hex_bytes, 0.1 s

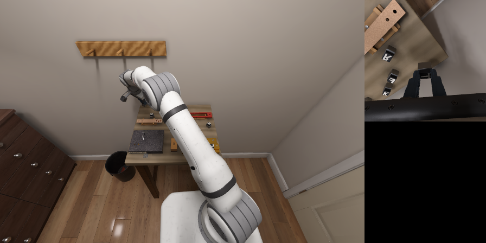R -251 593 698, 8 95 31, -84 -10 54, 20. Camera 678, 0 75 66, 100 0 0

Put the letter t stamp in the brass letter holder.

8056C778279686A8B7FFD
